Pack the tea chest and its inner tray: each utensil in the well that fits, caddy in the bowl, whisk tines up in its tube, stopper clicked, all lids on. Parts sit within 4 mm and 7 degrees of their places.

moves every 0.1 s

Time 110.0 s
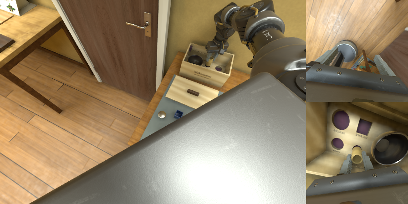C562 R593670417499600500401499487030e584572361 L378610267500600500504500600110e355519215 E470562

R500503499
R500505499
R500505500
R500505500
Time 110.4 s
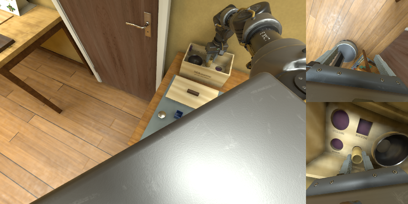C562 R593672417499600500401499487030e583574361 L378610267500600500504500600110e355519215 E470562

R500505500
R500506500
R500506500
R500506500
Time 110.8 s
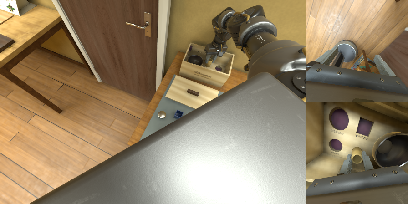C562 R593674417499600500401499487030e581576361 L378610267500600500504500600110e355519215 E470562

R500505499
hold
R500500500
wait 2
R500500500500500500518
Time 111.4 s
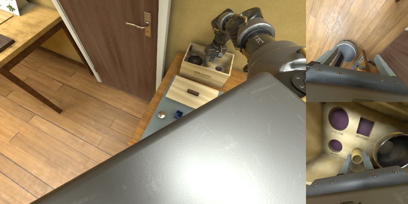C562 R593675417499600500401499487030e580578361 L378610267500600500504500600110e355520215 E470562

hold
hold
hold
hold
